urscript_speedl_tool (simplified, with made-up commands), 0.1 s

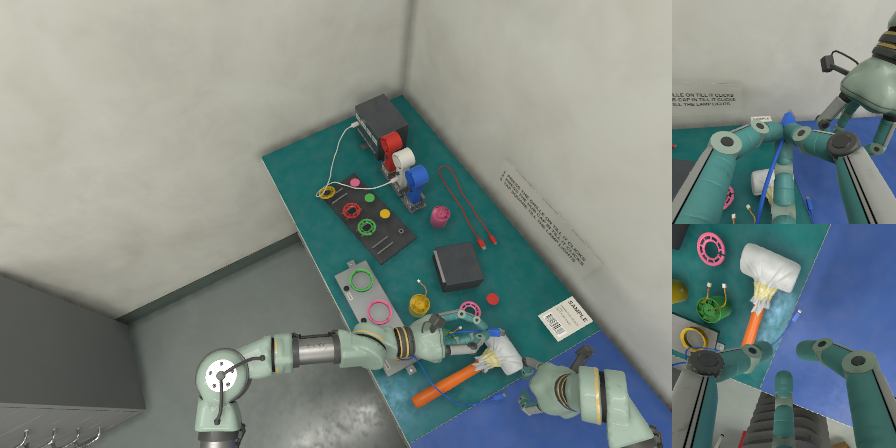R 341 890 62, -5 99 13, 31 14 -94, 27, tips 0 -21 146, 19 11 146, -19 11 146. L 234 811 160, 98 12 12, 17 -64 -75, 3, tips 0 8 146, 9 -4 146, -9 -5 147. Base. Camera 1116, -7 88 46, 100 8 0

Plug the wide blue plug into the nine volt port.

right: speedl(in_tool([-0.046, -0.006, 0.137, -0.38, -0.09, -0.94]), a=5)
right: rq_move(208)
right: set_thumb([0.000, 0.000, 0.000])
right: set_index([0.000, 0.000, 0.000])
right: set_middle([0.000, 0.000, 0.000])
left: speedl(in_tool([0.006, -0.007, -0.014, 0.00, 0.00, 0.00]), a=5)
left: rq_move(255)
left: set_thumb([0.000, 0.000, 0.000])
left: set_index([0.000, 0.000, 0.000])
left: set_middle([0.000, 0.000, 0.000])
set_base([0.000, 0.000, 0.00])
